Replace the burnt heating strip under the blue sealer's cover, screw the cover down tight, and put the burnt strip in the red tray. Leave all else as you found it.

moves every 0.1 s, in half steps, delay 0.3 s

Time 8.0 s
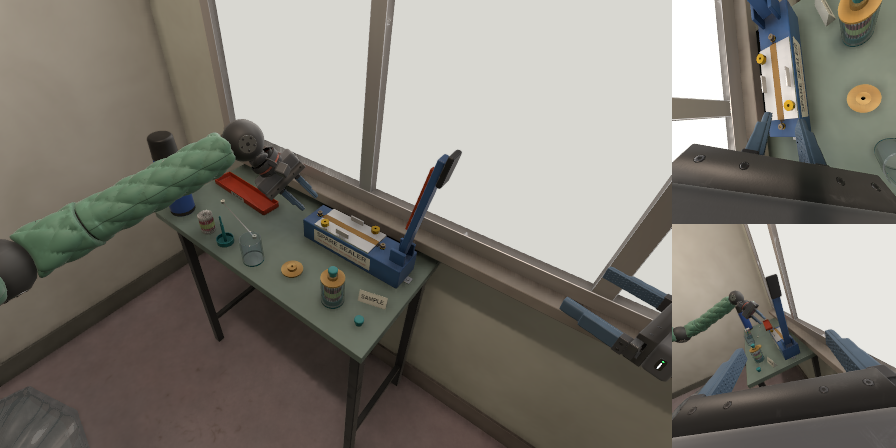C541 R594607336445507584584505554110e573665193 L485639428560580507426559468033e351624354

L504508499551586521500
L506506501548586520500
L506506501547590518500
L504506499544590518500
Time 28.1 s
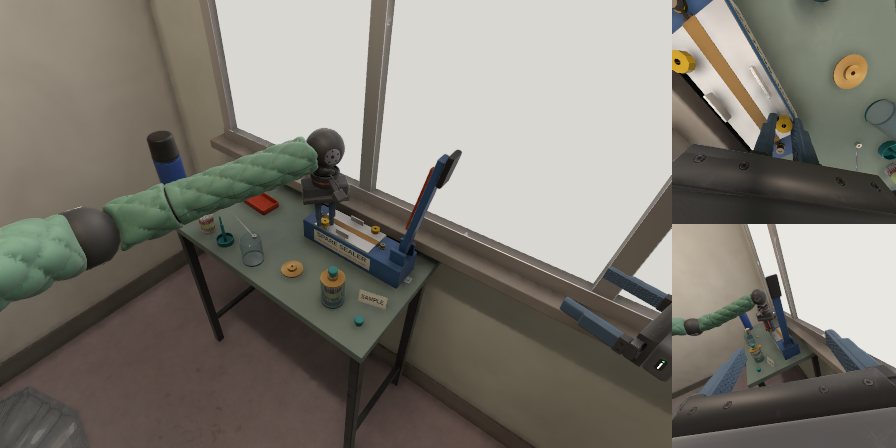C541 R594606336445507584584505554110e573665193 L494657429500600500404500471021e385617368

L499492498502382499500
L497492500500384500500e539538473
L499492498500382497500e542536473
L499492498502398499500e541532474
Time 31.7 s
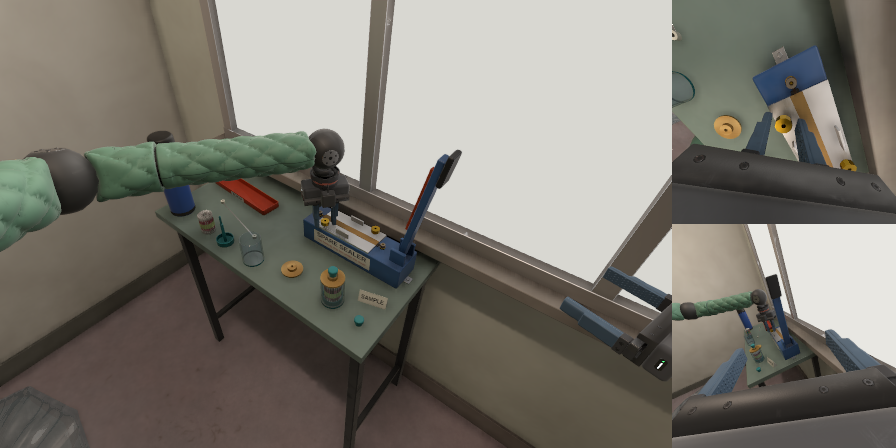C541 R594606336445507584584505554110e573665193 L494657430500600500599500514033e379592379

L499496498502612499500e510480508
L499498498502600499500
L497496500500560500500
hold
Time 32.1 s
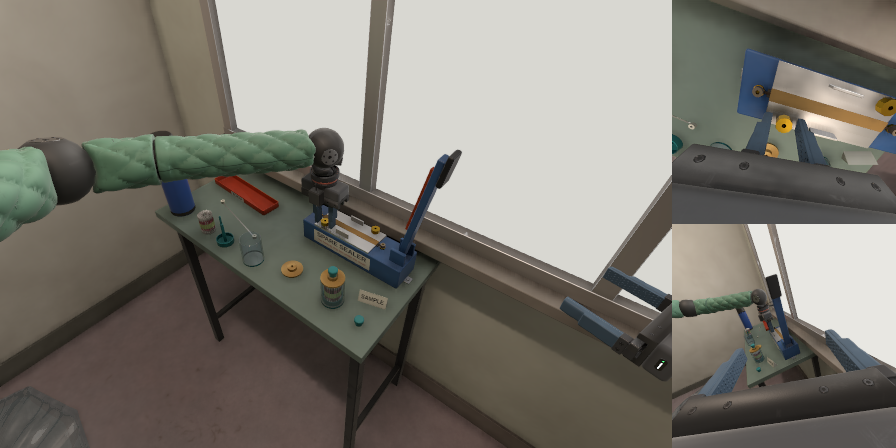C541 R594606336445507584584505554110e573665193 L495657430500600500576500435033e378588380

hold
L499496498500498500467
L499496498500492500500
L499498498500478500500
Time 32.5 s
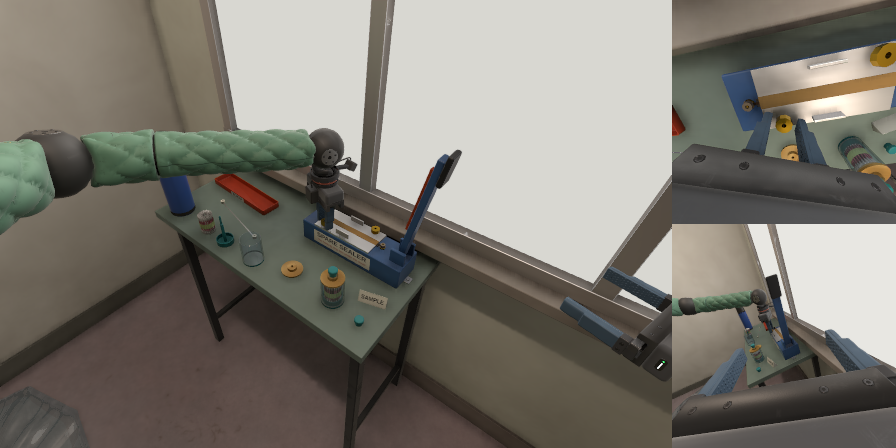C541 R594606336445507584584505554110e573665193 L494657430500600500548500412033e378585381

L497498500500444500500
L497498500500408500500
L499498498502392499500e511522495
L499498498502386499500
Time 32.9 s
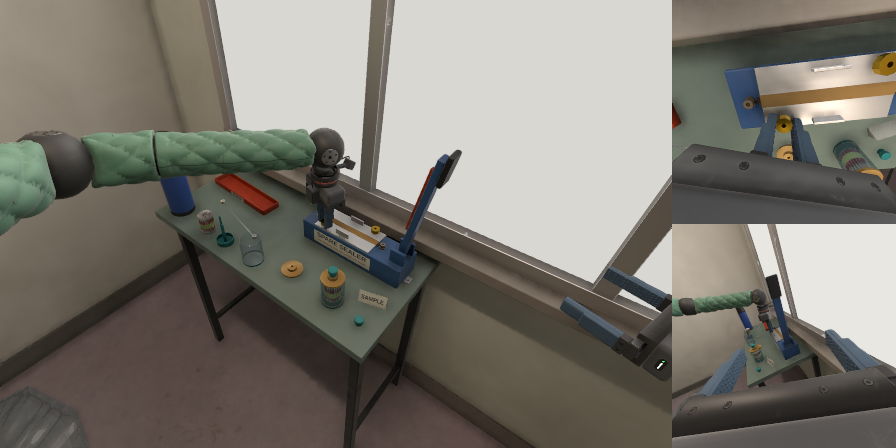C541 R594606336445507584584505554110e573665193 L495657430500600500558500419021e379586381

L499498498500388500500
L499498498500390500500e513522494
L499498498500388500500
L499498498500390500500
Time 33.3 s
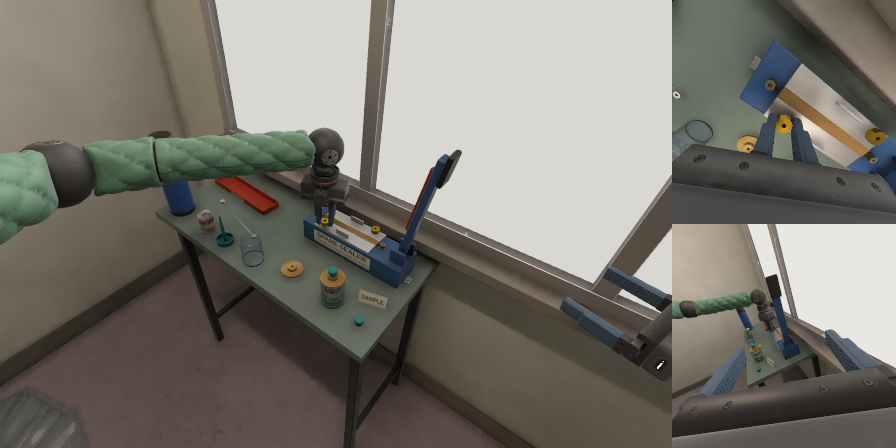C541 R594606336445507584584505554110e573665193 L494657430500600500599500485021e378590380

L499498498500390500500
L499498498500388500500
L499498498500386500500e516526491
L499498498499386498500
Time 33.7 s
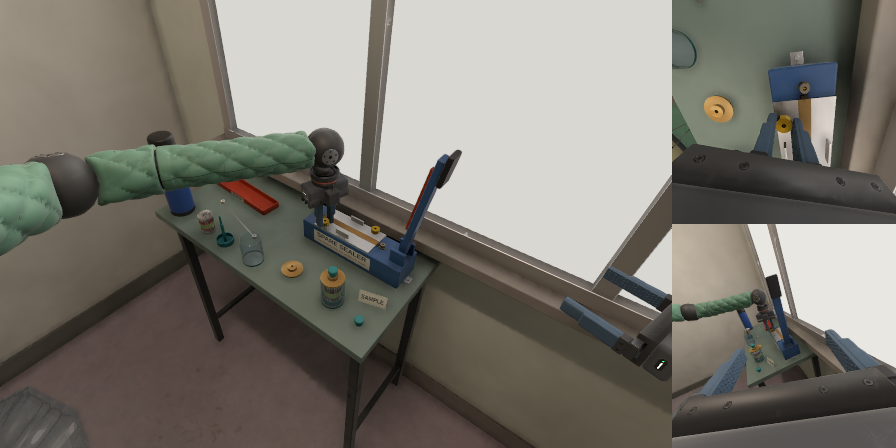C541 R594606336445507584584505554110e573665193 L494657430500600500578500563021e379594378

L499498498500390500500
L500498500500390500500
L502498499499388498500
L500498500500390497500e516528489
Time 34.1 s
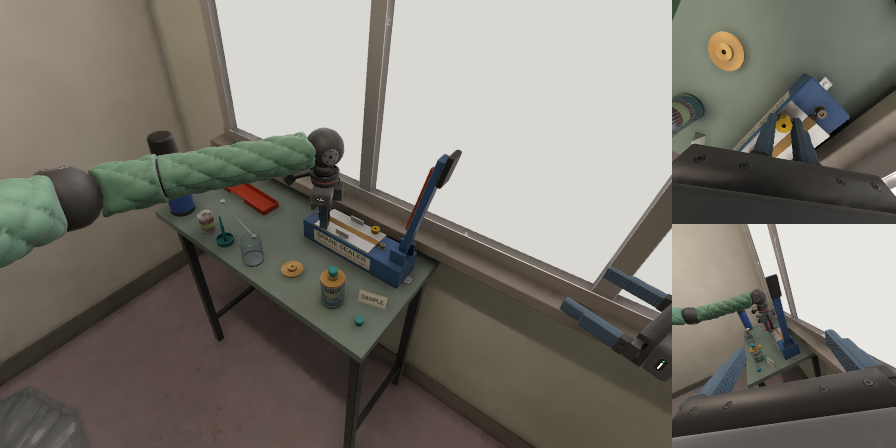C541 R594606336445507584584505554110e573665193 L494657430500600500515500599021e380600376

L500496500502388499500
L500496500500388500500
L500496500500384497500
L500496500502382499500
